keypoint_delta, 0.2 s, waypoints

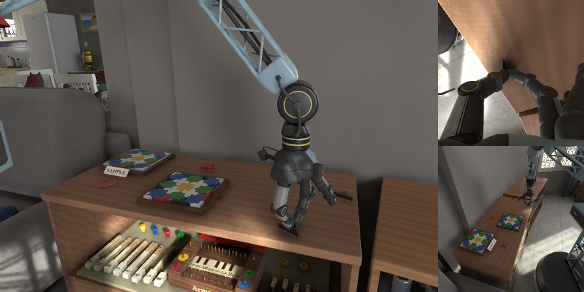R 161 386 621, 0 100 0, 76 -1 65, 6, tips 0 -15 176, 30 121 160, 0 14 179, -30 121 160. Base. Camera 422, -1 31 95, 100 4 0

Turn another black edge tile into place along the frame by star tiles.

R500492501504500503495501495t500509496i500492506m500485494r500492506 B500500500
